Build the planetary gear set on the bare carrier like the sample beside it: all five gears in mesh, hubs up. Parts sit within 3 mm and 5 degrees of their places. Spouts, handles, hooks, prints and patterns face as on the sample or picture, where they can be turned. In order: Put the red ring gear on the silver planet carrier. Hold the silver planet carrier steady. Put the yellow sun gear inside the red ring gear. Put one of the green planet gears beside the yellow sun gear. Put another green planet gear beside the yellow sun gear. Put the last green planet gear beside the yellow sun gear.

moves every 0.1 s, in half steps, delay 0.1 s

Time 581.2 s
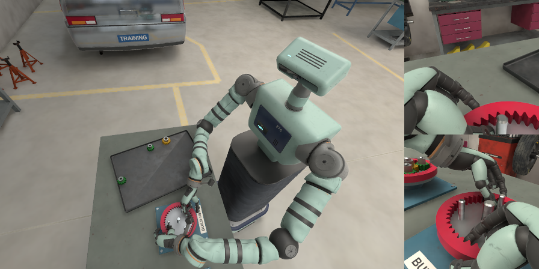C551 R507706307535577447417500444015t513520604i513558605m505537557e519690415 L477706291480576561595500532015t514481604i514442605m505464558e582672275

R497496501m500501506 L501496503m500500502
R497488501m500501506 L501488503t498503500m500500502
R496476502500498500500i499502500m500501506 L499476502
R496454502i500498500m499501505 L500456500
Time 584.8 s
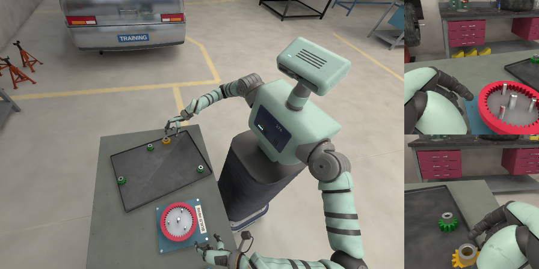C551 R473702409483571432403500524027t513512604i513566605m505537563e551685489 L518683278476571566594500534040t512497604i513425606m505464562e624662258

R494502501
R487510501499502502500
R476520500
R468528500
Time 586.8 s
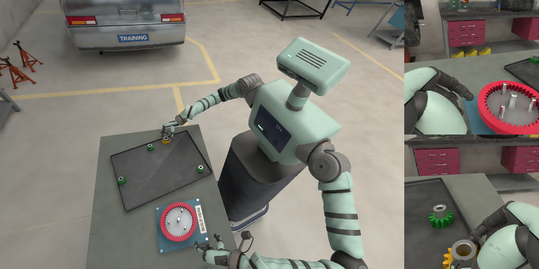C551 R465710409482571432403500525012t513521604i513554605m505537558e549687485 L518683278476571566594500534040t512497604i513425606m505464562e624662258

R503434499m500500497
R504420491e466474511
R507418476500498500500e454474503
R514430451500494500500m500500498
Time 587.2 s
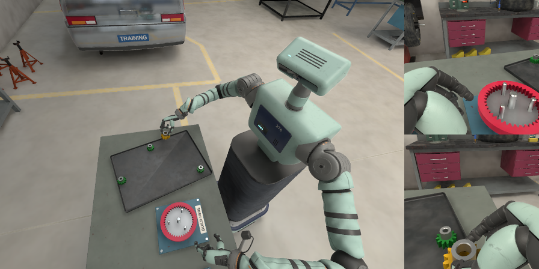C551 R466695407482571432403500525012t512522604i513555605m505537556e542682487 L518683278476571566594500534040t512497604i513425606m505464562e624662258

R519446429500492500500
R521468412500490500500
R522486404498488499500m500501498
R524494400498488499500
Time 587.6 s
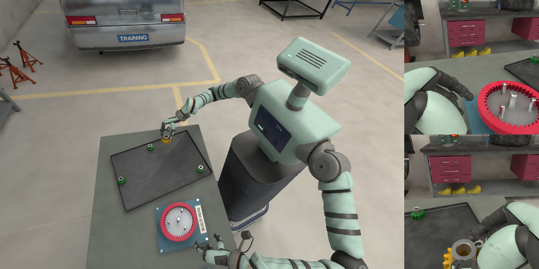C551 R469688391487571431402500519012t512522604i513555605m505537554e533684480 L518683278476571566594500534040t512497604i513425606m505464562e624662258

R527496400500488500500
R526496401499488502500
R526494401499488502500
R526496401500488500500e471510418
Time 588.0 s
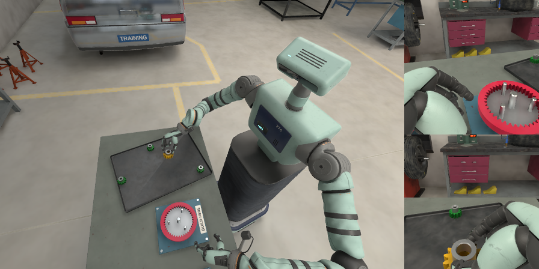C551 R476687365493571430400499509012t512522604i513555605m505538553e523691457 L518683278476571566594500534040t512497604i513425606m505464562e624662258

R526496401498488499500e473504419
R525496403498488499500e478502418
R525496403500488500500e484498417
R525496403500488500500e486494418
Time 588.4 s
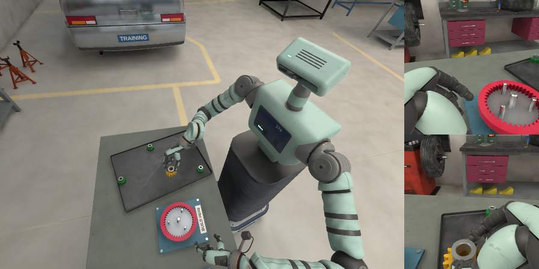C551 R481688343500571430400500500012t512522604i513555605m505538553e518692438 L518683278476571566594500534040t512497604i513425606m505464562e624662258

R525496403498488499500t503512497e489488420 Le498496499
R523496405497488501500e491484421
R523494405499488502500e492480422
R523496405500490500500e495476422
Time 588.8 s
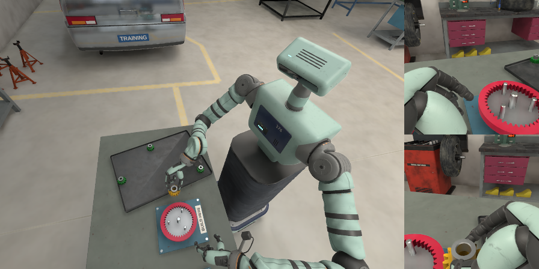C551 R486687320506571430400499491012t513522604i513555605m505538552e516689420 L518683278476571566594500534040t512497604i513425606m505464562e624661258

R522496406498490499500e488464429
R519498419498490499500e474452446
R515500438498492499500e469450460
R506506466e481468478
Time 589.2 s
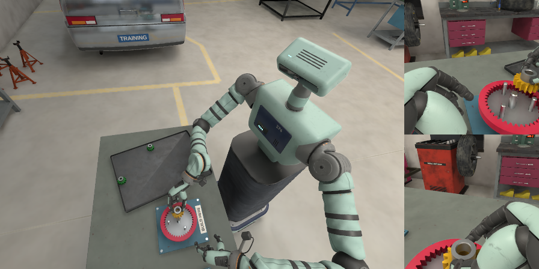C551 R491688301511571431401500484012t514522604i513555605m505538552e512679407 L518684278476571566594500534040t512497604i513425606m505464562e624661258

R501512488
R500508500
hold
hold
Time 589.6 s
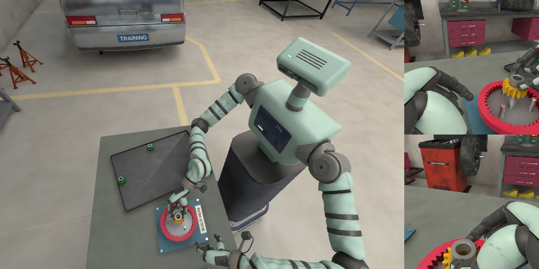C551 R491690299512571431401500483012t514522604i513555605m505538552e512678406 L518683278476571566594500534040t512497604i513425606m505464562e624661258

hold
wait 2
R500496507
hold
hold
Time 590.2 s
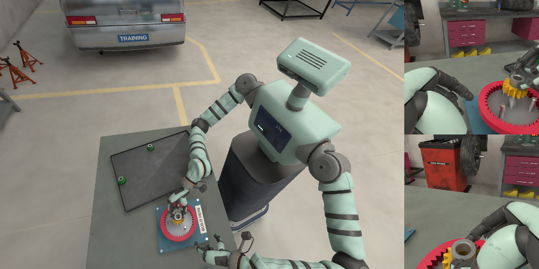C551 R491690299512571431401500483012t514522604i513555605m505538552e512678406 L518683278476571566594500534040t512497604i513425606m505464562e624661258

hold
R503504502
R503514502
R503524502
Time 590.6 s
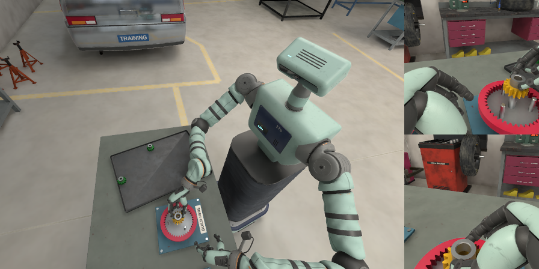C551 R491691299512571430401500483012t514522604i513555605m505538552e512679407 L518683278476571566594500534040t512497604i513425606m505464562e624661258

R502528504
R501528503
R501526503
R502520504
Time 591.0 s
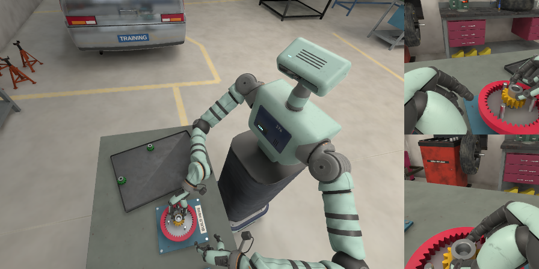C551 R491698299512571431401500483012t514522604i513555605m505538552e514682407 L518683278476571566594500534040t512497604i513425606m505464562e624661258

R501514503t501509498i501492498
R501506503t500503500i500497500
R501500503t500499500i500501500
Rt500499500i500501500
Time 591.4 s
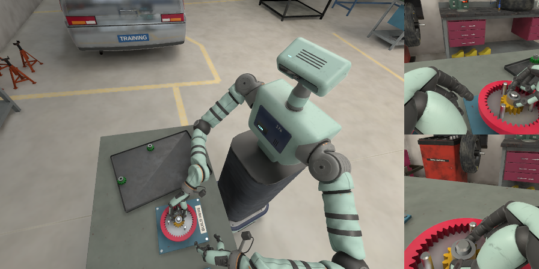C551 R491702299512571430401500483013t513521604i513556606m505538552e515682408 L518683278476571566594500534040t512497604i513425606m505464562e624661258

Rt500498500i500502500
Rt500498500i500502500
Rt500496500i500504500
hold
hold
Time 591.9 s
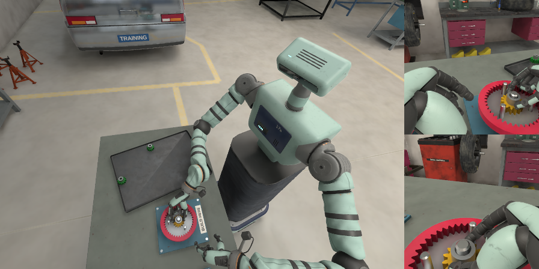C551 R491702299512571431401500483020t513517604i513560605m505538552e515682408 L518683278476571566594500534040t512497604i513425606m505464562e624661258

Rt500499500m500499502
Ri500501500m500499505
R502496504i500502500m500498506
R502488504m500499506
R501474503t499500500m500500505e489488498
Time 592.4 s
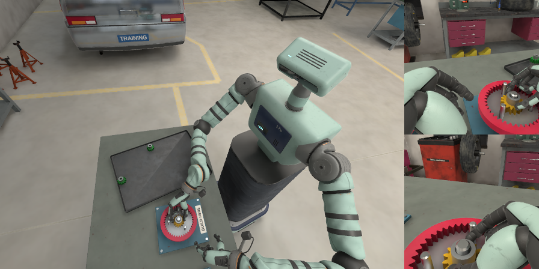C551 R492701300512571431401500483021t513516604i513562605m505536558e515682408 L518683278476571566594500534040t512497604i513425606m505464562e624661258

R501456506e485482497
R504444515502496501500
R516456544502488501500
R524478574502482501500
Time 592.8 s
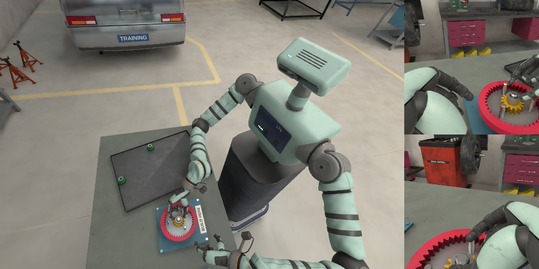C551 R492692302513571431402500481021t513516604i513563605m505536562e511680411 L518683278476571566594500534040t512497604i513425606m505464562e624661258

R530498591500478500500
R533510597500476500500e485508604
R535514598502474501500e486498606
R533516597503474499500e493490606
